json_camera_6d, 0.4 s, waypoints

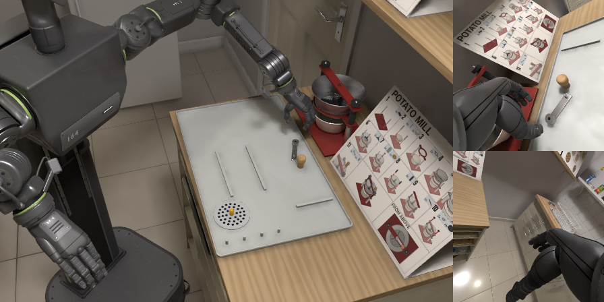R -256 191 792, -1 71 70, 84 39 -38, 81, tips 13 -10 103, 18 89 104, 3 90 105, -11 90 102, -24 88 86. L 217 -86 1393, -1 71 70, -91 -30 29, 43, tips 12 -12 104, 18 -67 105, 3 -67 105, -11 -67 102, -23 -68 92. Base. Camera 1012, 0 -71 -70
{"right": {"position": [-0.256, 0.191, 0.792], "rotation": [0.544, -0.587, 0.600, 0.839, 0.386, -0.383], "gripper": 0.081, "thumb": [0.013, -0.010, 0.103], "index": [0.018, 0.089, 0.104], "middle": [0.003, 0.090, 0.105], "ring": [-0.011, 0.090, 0.102], "little": [-0.024, 0.088, 0.086]}, "left": {"position": [0.217, -0.086, 1.393], "rotation": [-0.419, 0.636, -0.648, -0.908, -0.299, 0.294], "gripper": 0.043, "thumb": [0.012, -0.012, 0.104], "index": [0.018, -0.067, 0.105], "middle": [0.003, -0.067, 0.105], "ring": [-0.011, -0.067, 0.102], "little": [-0.023, -0.068, 0.092]}, "base": [0.000, 0.000, 0.000]}

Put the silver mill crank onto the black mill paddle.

{"right": {"position": [-0.257, 0.191, 0.792], "rotation": [0.544, -0.588, 0.599, 0.839, 0.387, -0.382], "gripper": 0.081, "thumb": [0.013, -0.010, 0.103], "index": [0.018, 0.089, 0.104], "middle": [0.003, 0.090, 0.105], "ring": [-0.011, 0.090, 0.102], "little": [-0.024, 0.088, 0.086]}, "left": {"position": [0.219, -0.057, 1.419], "rotation": [-0.405, 0.644, -0.649, -0.914, -0.288, 0.285], "gripper": 0.043, "thumb": [0.012, -0.011, 0.105], "index": [0.018, -0.067, 0.105], "middle": [0.003, -0.067, 0.105], "ring": [-0.010, -0.067, 0.102], "little": [-0.023, -0.069, 0.092]}, "base": [0.000, 0.000, 0.000]}
